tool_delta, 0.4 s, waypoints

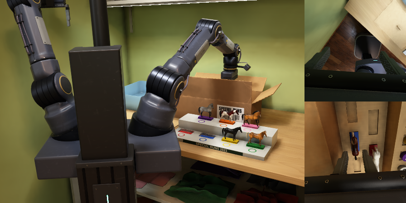R 385 452 1530, 0 100 0, -52 0 -86, 31. L -447 61 1436, 0 100 0, 100 0 4, 110. Base. Camera 565, -1 30 95, 100 4 0

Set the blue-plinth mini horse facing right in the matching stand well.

R501499549500500500505 L500500500 B500500500
